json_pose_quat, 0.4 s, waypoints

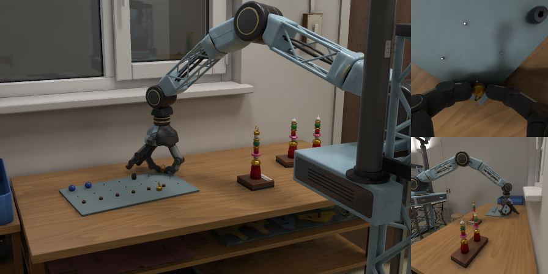R 836 343 13, 0 0 -100, 75 66 0, 19, tips 0 -23 158, 30 124 157, 0 19 160, -30 121 160. Base. Camera -875 940 629, 88 -39 -26, -41 -91 0
{"arm": {"position": [0.836, 0.343, 0.013], "rotation": [0.001, -0.411, -0.912, -0.001], "gripper": 0.019, "thumb": [0.000, -0.023, 0.158], "index": [0.030, 0.124, 0.157], "middle": [0.000, 0.019, 0.160], "ring": [-0.030, 0.121, 0.160]}, "base": [0.000, 0.000, 0.000]}

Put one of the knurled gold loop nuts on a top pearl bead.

{"arm": {"gripper": 0.000, "thumb": [0.000, -0.021, 0.157], "index": [0.030, 0.122, 0.160], "middle": [0.000, 0.014, 0.158], "ring": [-0.030, 0.123, 0.158]}}
